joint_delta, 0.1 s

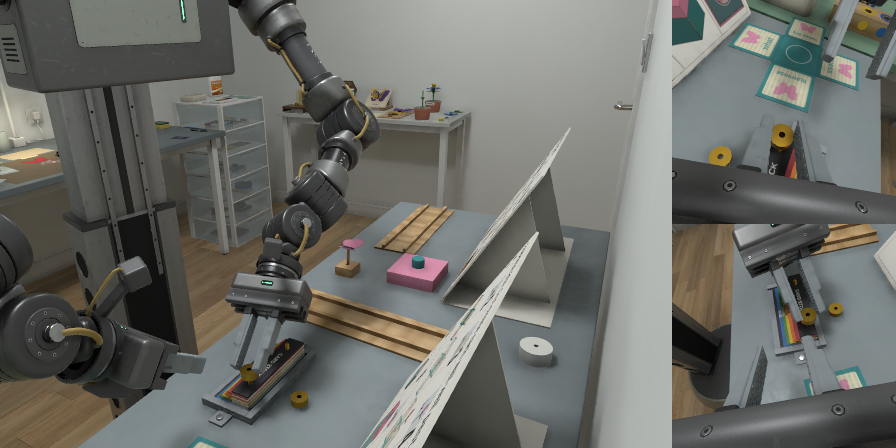R joints 64 38 -100 71 -42 38 -159, 490 -188 118, -21 76 -62, 96 27 0, 37. L joints 37 13 -78 78 -13 -19 -137, 504 -102 73, 37 -73 -57, -89 -46 0, 22. Torso joints 885. Base. Camera 990 -407 487, -66 65 -37, 71 70 -3

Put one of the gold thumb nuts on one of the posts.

L496504498507504498498495 B500500500
